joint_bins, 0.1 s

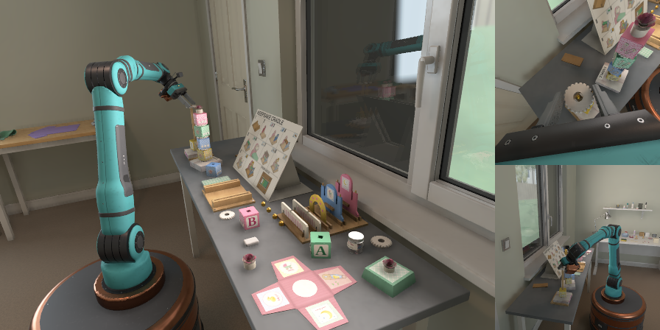R joints -55 10 87 -41 92 -77, 567 474 282, 47 -48 -74, -71 -70 0, 55. Base. Camera 1 -1142 553, 45 82 -35, 86 -50 -7

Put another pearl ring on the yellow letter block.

128 128 131 128 125 131 103 128 128 128
